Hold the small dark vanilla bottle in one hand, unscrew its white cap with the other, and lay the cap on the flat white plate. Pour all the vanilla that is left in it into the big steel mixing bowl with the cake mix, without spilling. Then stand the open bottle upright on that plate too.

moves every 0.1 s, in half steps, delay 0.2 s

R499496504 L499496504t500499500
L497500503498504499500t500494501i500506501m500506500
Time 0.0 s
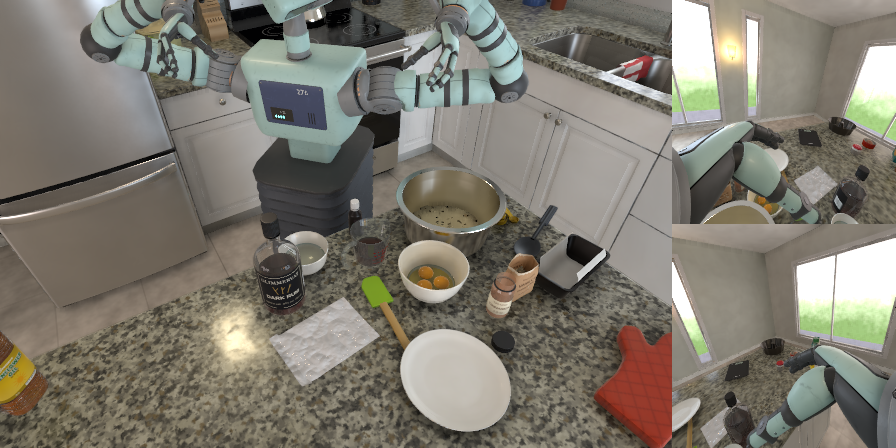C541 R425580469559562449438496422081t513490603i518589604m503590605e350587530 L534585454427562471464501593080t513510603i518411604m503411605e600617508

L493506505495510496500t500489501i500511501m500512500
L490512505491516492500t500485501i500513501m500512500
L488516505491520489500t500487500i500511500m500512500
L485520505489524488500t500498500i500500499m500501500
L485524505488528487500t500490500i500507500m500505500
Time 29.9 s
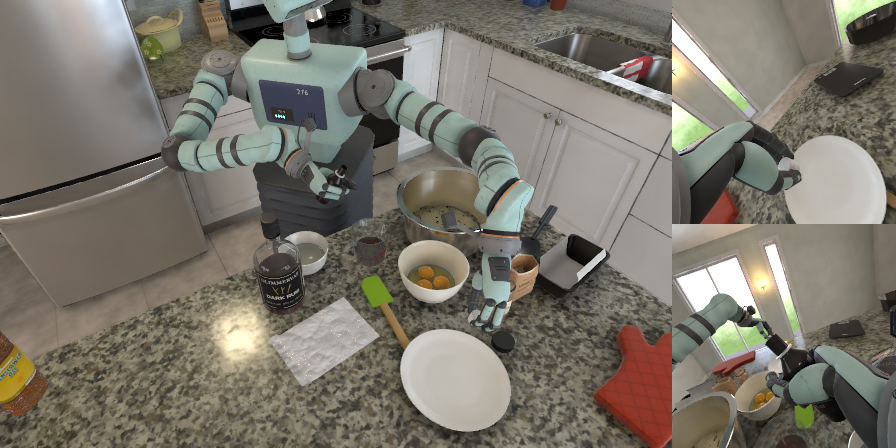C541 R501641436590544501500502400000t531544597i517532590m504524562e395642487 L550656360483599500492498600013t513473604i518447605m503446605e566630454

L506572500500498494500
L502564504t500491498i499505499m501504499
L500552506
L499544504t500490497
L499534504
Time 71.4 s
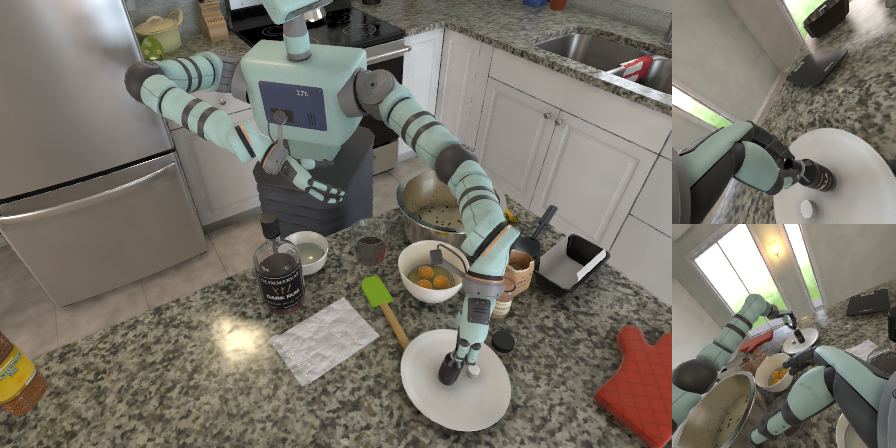C541 R492634440588536531523524406080t512493604i518586605m503585605e388597489 L543667355492600503516498599006t513472604i517450605m504455605e557634448

hold
hold
hold
Lt502488496
Lt501494499i500506498
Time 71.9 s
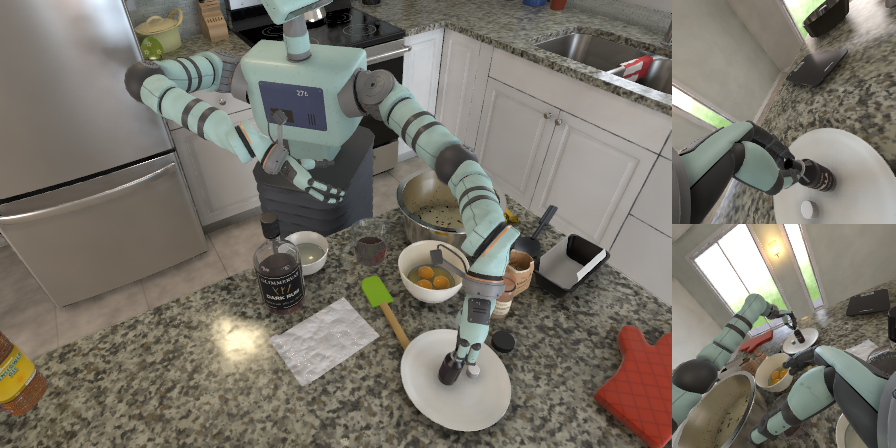C541 R492634440588536531523524406080t512493604i518586605m503585605e388597489 L543667355492600503516498599006t513472604i517450605m504455605e557634448

Lt500501500i500499500m500499500
hold
Lt500501500i500498500m500498500
Lt500502500i500498500m500497500
Lt500503500i500497500m500496500
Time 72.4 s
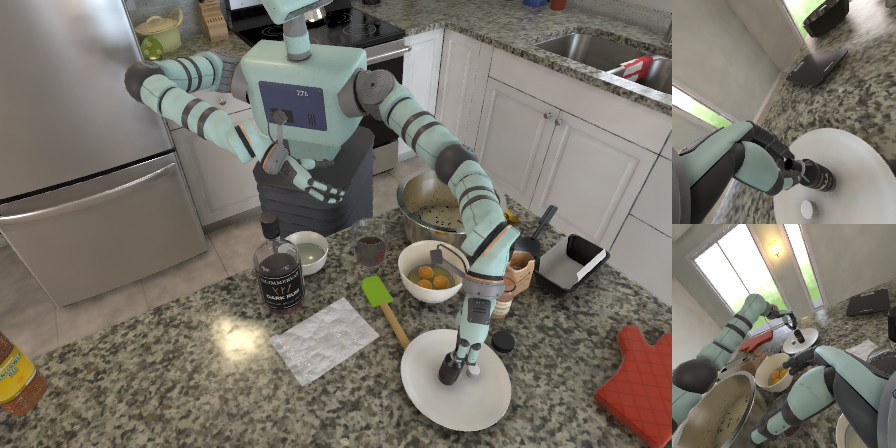C541 R492634440588536531523524406080t512493604i518586605m503585605e388597489 L543667355492600503516498599009t513473604i518448606m504454605e557634448

Lt500509500i500492500m500487500
Lt500513500i500487500m500483500
Lt500510500i500490500
Lm500492500
hold
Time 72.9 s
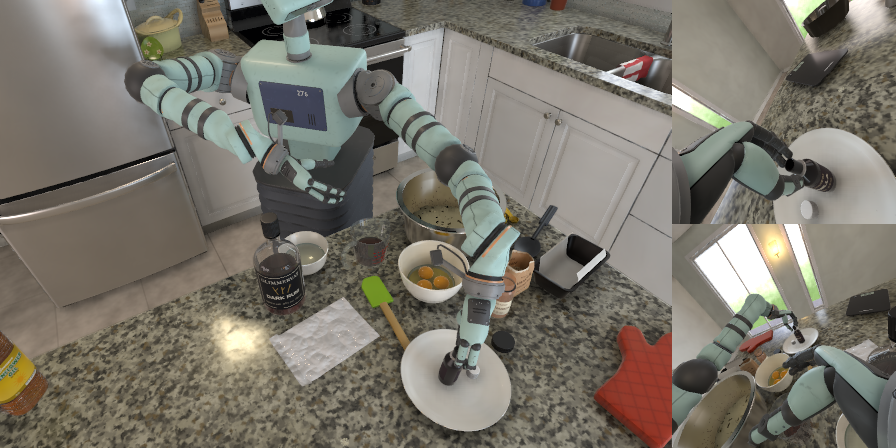C541 R492634440588536531523524406080t512493604i518586605m503585605e388597489 L543667355492600503516498599032t513483604i518437606m504439605e557634448

hold
hold
hold
hold
hold
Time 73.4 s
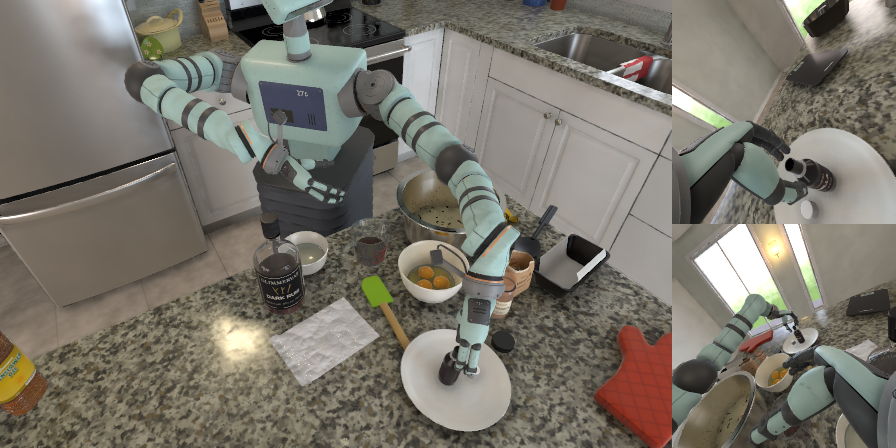C541 R492634440588536531523524406080t512493604i518586605m503585605e388597489 L543667355492600503516498599040t512487604i518434606m504434605e557634448

hold
hold
L499490504
L499480504
L499464504
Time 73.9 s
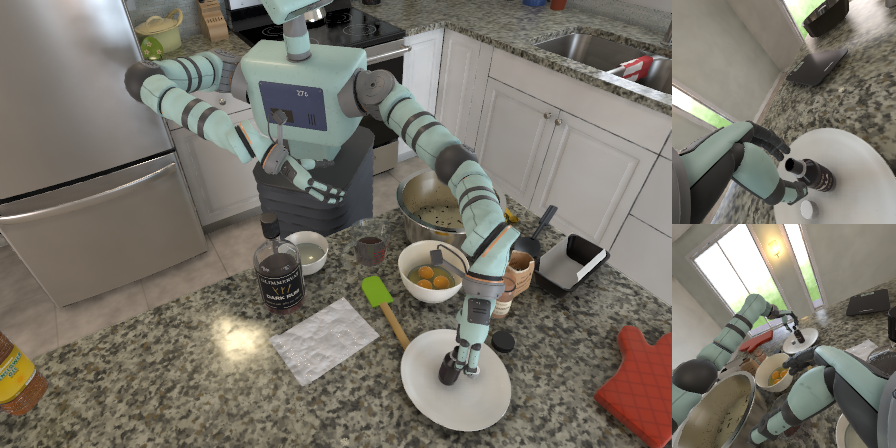C541 R492634440588536531523524406080t512493604i518586605m503585605e388597489 L543667355493600503516498599040t512487604i518434606m504434605e557634448

L498450506
L494436513
L489426522
L480428533
L474440546
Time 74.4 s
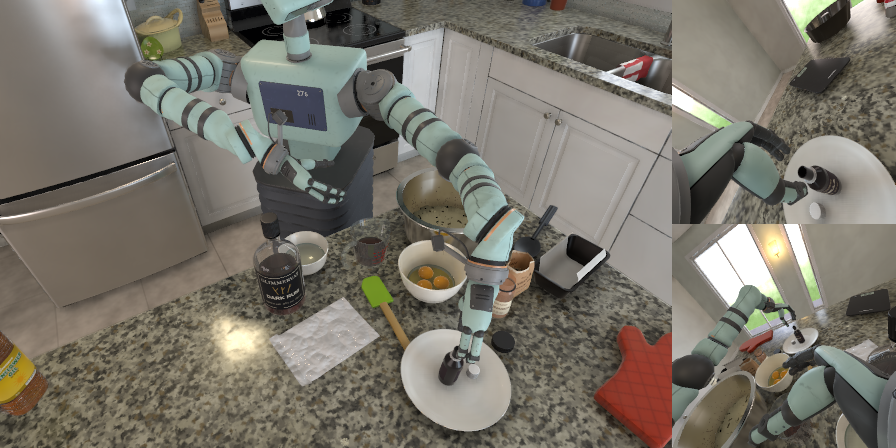C541 R492634440588536531523524406080t512493604i518586605m503585605e388597489 L543655356493600503516498599040t512487604i518434606m504434605e558628448

L471452549
L476462543
L484474528
L491488513
hold
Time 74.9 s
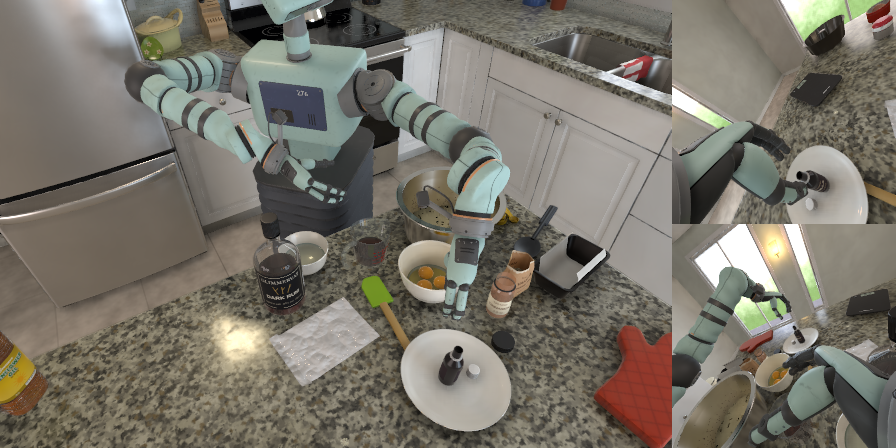C541 R492634440588536531523524406080t512493604i518586605m503585605e388597489 L537642366493600503516499599040t512487604i518434606m504434605e566625453

hold
hold
hold
hold
hold
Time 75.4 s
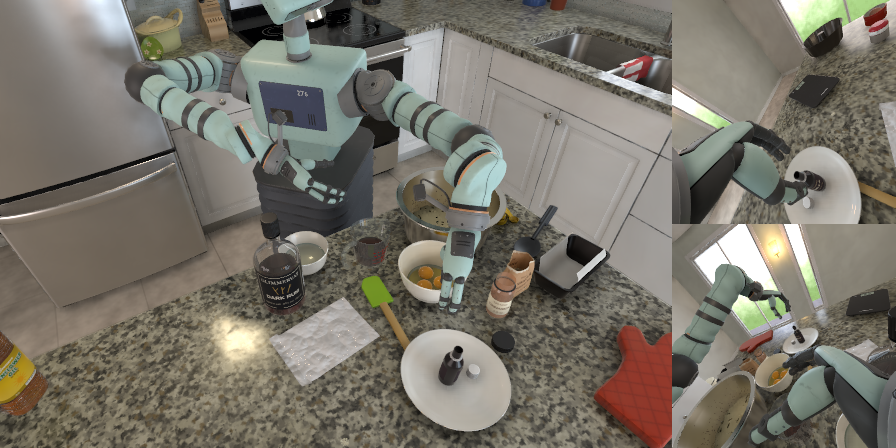C541 R492634440588536531523524406080t512493604i518586605m503585605e388597489 L536641367493600503516498599040t512487604i518434606m504434605e566625453

hold
hold
hold
hold
hold
